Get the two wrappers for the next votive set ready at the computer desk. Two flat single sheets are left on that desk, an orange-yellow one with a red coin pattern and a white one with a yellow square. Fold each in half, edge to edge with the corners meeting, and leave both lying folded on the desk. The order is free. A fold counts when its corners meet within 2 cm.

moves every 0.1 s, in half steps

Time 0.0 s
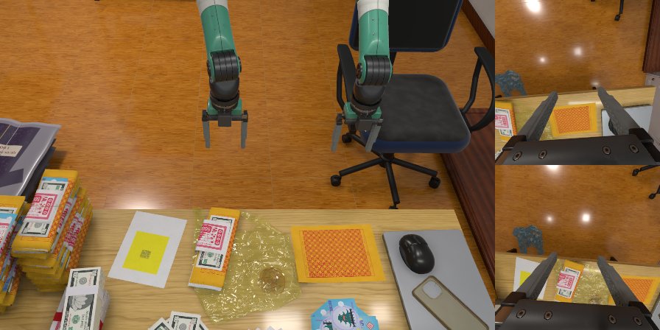C549 R495708443500600500600500500080e486604486 L577708441500600500600500500080e577603484

R500500500500500500464 L500500500500500500460
R492498486493506504500 L520490464488496491460
R477496462480518510500 L554474411469490479460
R465492442469528514500 L579452361451486469463
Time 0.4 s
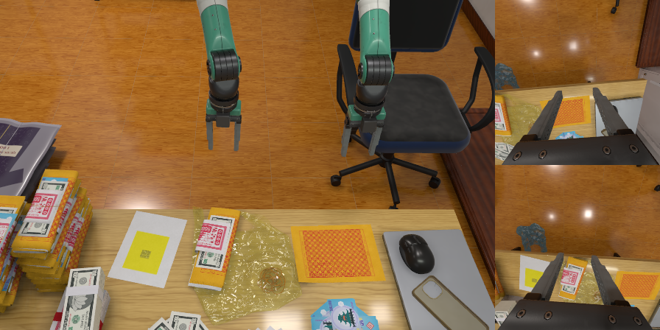C549 R493708440497600494600503494047e486605486 L583706433507599490600493504053e578603483

R463488431462532514500 L588432339441486468500
R465482427461532512500 L577416334437488470500
R472476426459532509500 L568402335435492474500
R474470427456530505500 L553388340433496478500
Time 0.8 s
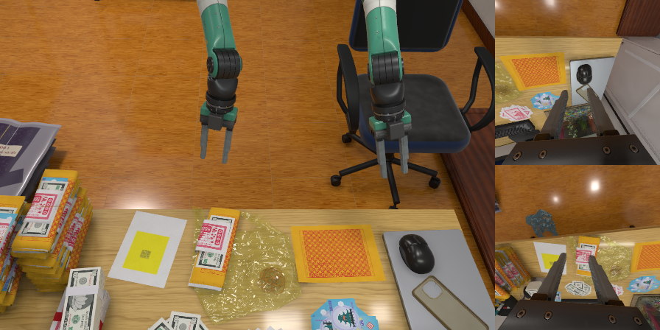C549 R488705427487595472596505474044e485606489 L596692405525587458597479516038e579601480

R480464428456528501500 L540376345433500482500
R486460431456526496500 L520366352434506488500
R491456431455524495500 L504360355435512493500
R497452434454520490500 L483354363438520498500
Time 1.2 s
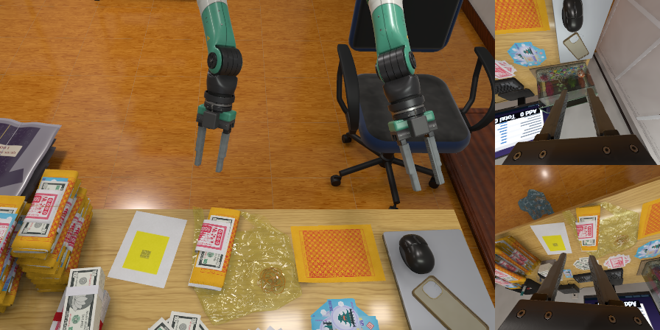C549 R485698415483585451591494459044e485607492 L600669379529562427596479520038e579599477

R504448437455518487500 L466350374442528500500
R510446443457516484500 L454342385444532501500
R516444446458514481500 L448336398443536499500
R526440449459510475500 L444328412443536499500
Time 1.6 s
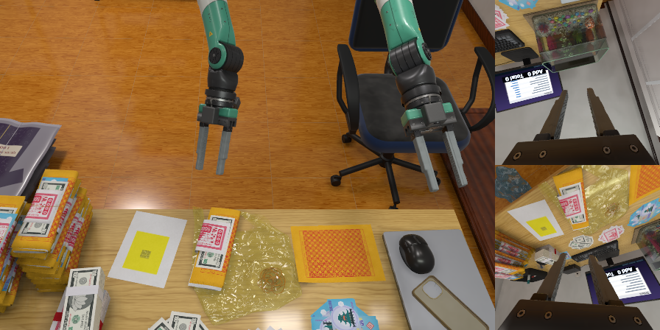C549 R487689405486572432585474455044e484608495 L593642359513534407598484508038e581596473

R536440455459506471500 L442324427442538497500
R546436460461502467500 L440318443442538497500
R555436467464498463500 L437316458443540495500
R560436475468496459500 L425318477446544493500
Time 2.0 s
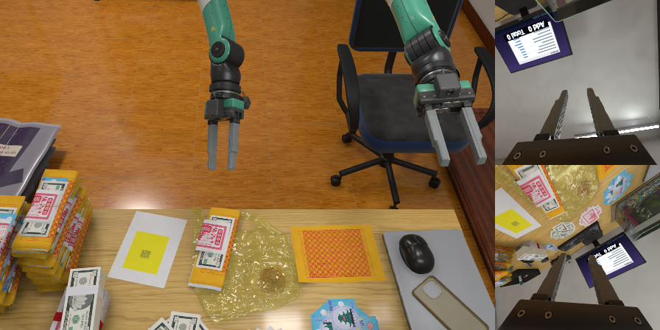C549 R496678399498557418577448462044e484610499 L582611349491501400598481491038e582593470

R566436481470492455500 L408328495450554491500
R569434491473490456500 L389356513464564487500
R572432496475486454500 L376396531481572484500
R572430503478484455500 L380450545504574476500
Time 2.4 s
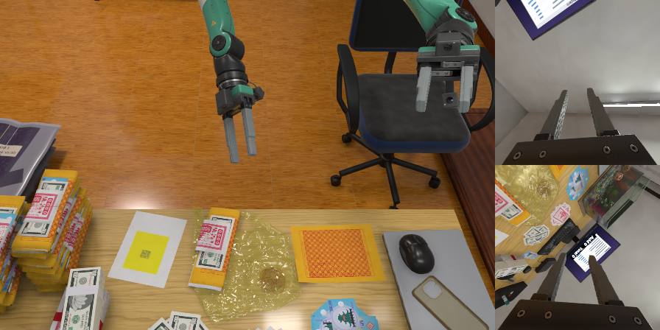C549 R508667397517542411561425476044e483611503 L563587351455485412587469461038e584589466

R570426507479484454500 L393500555524572469500
R568424512481482453500 L426542559543562462500
R568420520481480453500 L459574560558548458500
R568420527484478454500 L502592557568530454500
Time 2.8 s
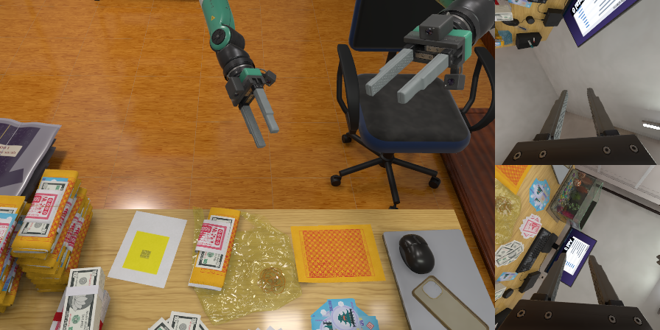C549 R520654400535524410539409491044e482612508 L551594361427517433560468426038e587584462

R566418532486476454500 L535600554574514453500
R564422541489474455500 L568594550574498453500
R564424548490470457500 L591588550574484453500
R564432555495468461500 L613574551573472454500
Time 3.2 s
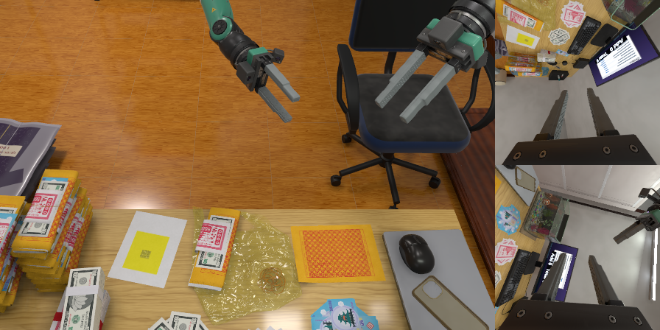C549 R531640407553507416514401500044e480613512 L562610370439561450555488417038e589580459

R563442558500466465500 L624560554569462456500
R548460548503472475500 L603538543554464465500
R528478530 L562520525
hold
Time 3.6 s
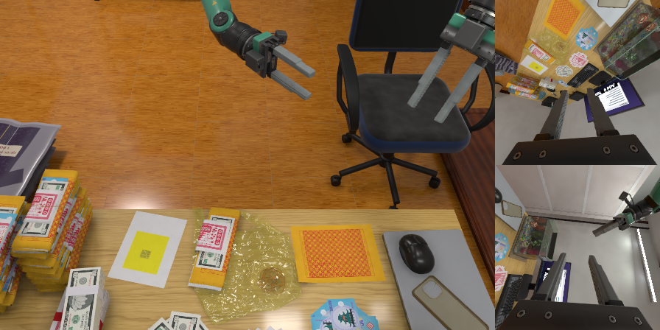C549 R538634415565501424501400500044e479613516 L578616377460583462568500427038e591577457

hold
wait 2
L500500500
B500501499
B498506494
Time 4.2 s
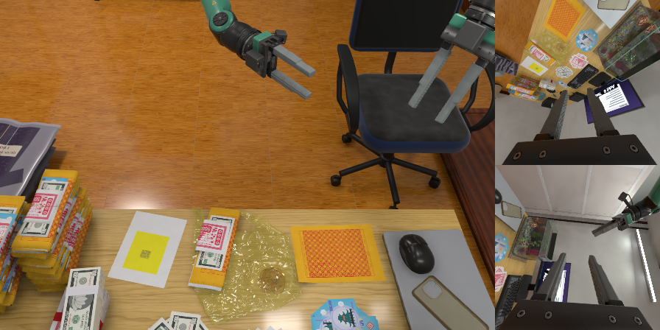C549 R538634415565500424501400500044e479613516 L578617377460584463568500427038e591576457

B495515484
B492526473
R503500501 B489537462
B487547453
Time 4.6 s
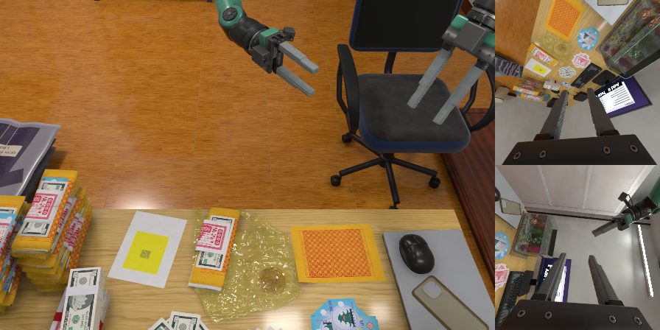C549 R541634417559500419501400500044e488613522 L577617376457584466562500422038e596576456

B485555444
B484561438
B483566433
B483569430
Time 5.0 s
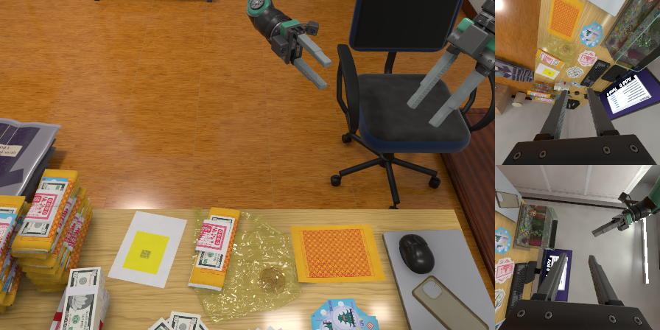C549 R548634423544500410501400500044e513613534 L576617376452584474547500412038e608576451

R502500499499500498500 B483570428
B483569429
B483566432
B484562437
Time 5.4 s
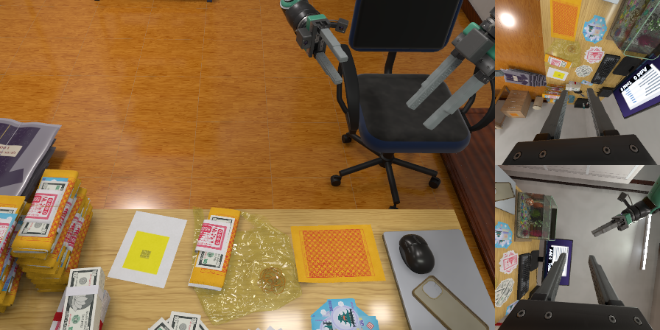C549 R556634427526500403500400500044e544613542 L574617375448584484529500404038e621576442

B485556443
B487548450
B489539459
B492529470
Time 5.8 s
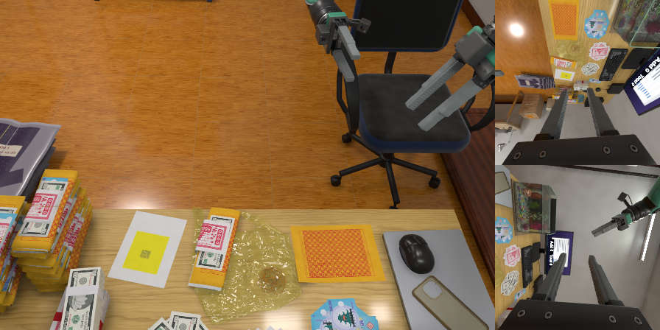C549 R562634428512500401500400500044e567613545 L573617375446584491516500401038e629576435

B494519481
hold
R498500501
hold
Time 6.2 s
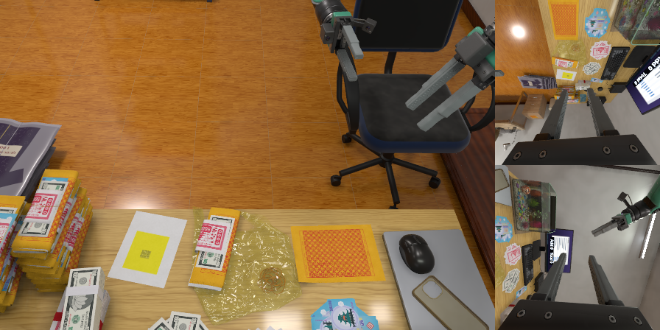C549 R563634428510500401500400500044e573613545 L573617375446584493514500401038e631576433

hold
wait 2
R500502500 L500502500
R500506500 L500506500
R500512500e500514500 L500514500e500514500
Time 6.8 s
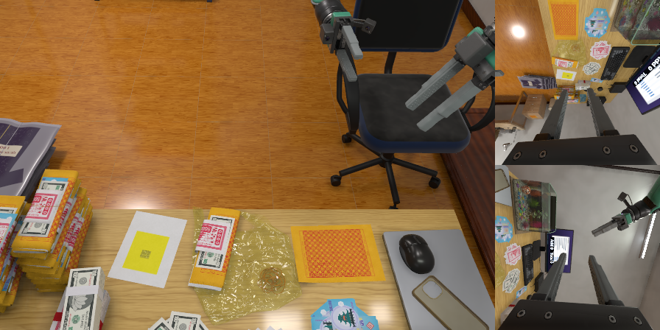C549 R563634428510500401500400500044e573613545 L573617375446584492514500401038e631576433

R500520500e500524500 L500522500e500524500
R500530500e501534502 L500530500e500534500
R500538500e500540500 L500536500e500538500
R500546500e500546500 L500544500e500546500
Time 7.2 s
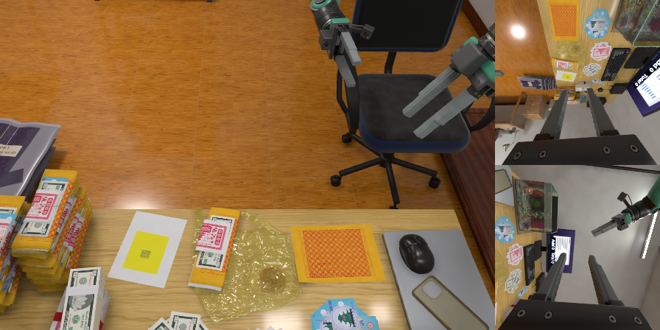C549 R563639428510500401500400500044e573618545 L573622375446584492514500401038e631581433

R500552500e500550500 L500552500e500552500
R500558500e499552498 L500558500e500554500
R500564500e500552496 L500562500e501554502
R500562500e498552497 L500562500e501554502
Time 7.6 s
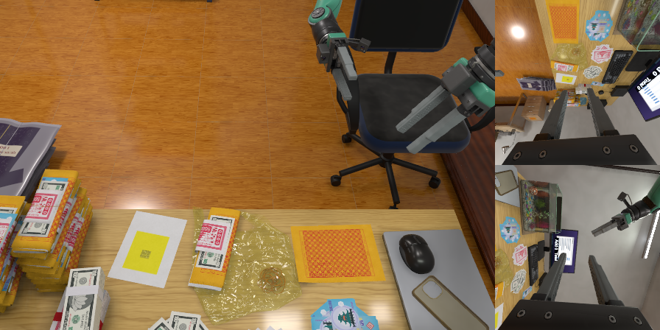C549 R563648428510500401500400500044e573627545 L573631375446584493514500401038e631590433

R500556500e499552498 L500556500e500554500
R500554500e500552500 L500554500e500554500
R500552500e500552500 L500552500e500552500
R500550500e500552500 L500550500e500552500
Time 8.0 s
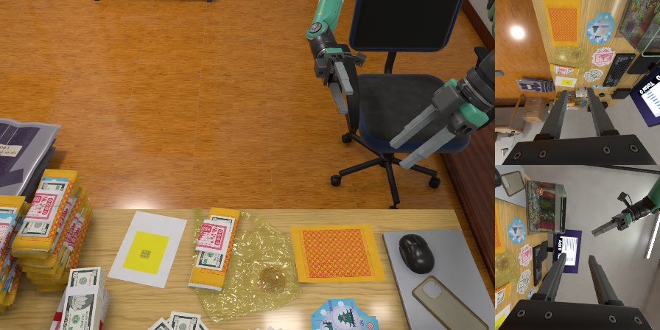C549 R563658429510500401500400500044e573636544 L573641375446584493514500401038e631600433

R500550500e500552500 L500550500e500552500
R500552500e500552500 L500552500e500552500
R500552500e500552500 L500552500e500552500
R500554500e500552500 L500554500e500552500
